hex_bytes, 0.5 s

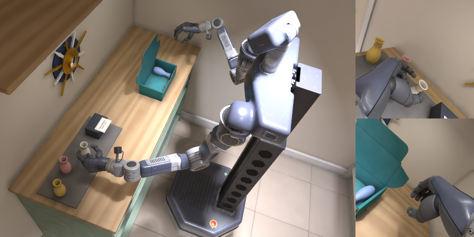R 165 1058 1395, -42 91 5, -90 -42 11, 24, tips 15 27 124, 21 66 125, 4 66 126, -12 67 122, -28 69 109. L -229 1126 667, -50 31 81, 85 0 52, 26, tips 15 -18 124, 15 -75 125, 7 -44 74, -10 -40 66, -22 -39 59. Base. Camera 1234, 11 78 61, 99 -14 0

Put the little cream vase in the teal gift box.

800800800800800800C028008008008008008008008008008008008008008008007C4802940800800800D6C8027BD80180285C801800800800800800800800800800800800800
